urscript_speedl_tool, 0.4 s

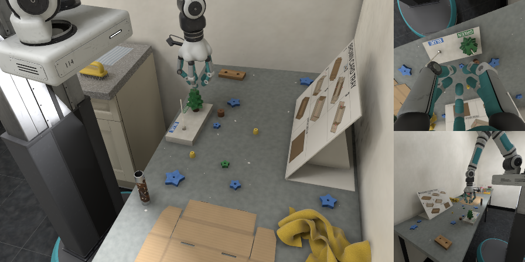R -40 584 971, 0 100 1, 100 0 2, 31, tips 0 -23 147, 23 -7 147, 14 19 147, -14 19 146, -22 -7 147. Base. Camera 1568, -5 64 77, 100 7 0

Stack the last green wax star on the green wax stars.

speedl(in_tool([-0.199, 0.062, 0.089, 0.01, -0.01, -0.18]), a=5)
rq_move(206)
set_thumb([0.000, 0.000, 0.000])
set_index([0.000, 0.000, 0.000])
set_middle([0.000, 0.000, 0.000])
set_ring([0.000, 0.000, 0.000])
set_little([0.000, 0.000, 0.000])
set_base([0.000, 0.000, 0.000])
